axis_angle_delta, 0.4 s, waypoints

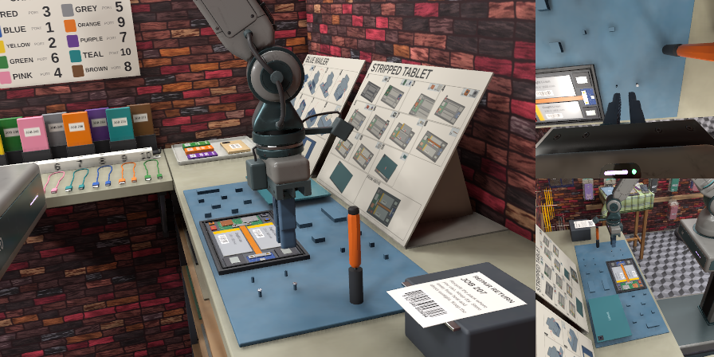R 542 -75 76, 0 0 -100, 6 -100 0, 13. Base. Camera 406 -747 359, 17 95 -28, 98 -19 -8

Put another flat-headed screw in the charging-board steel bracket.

position: 0.3 -2.5 -3.3; rotation: -1.00 -0.08 -0.05 0.1
base: 0.0 0.0 0.0
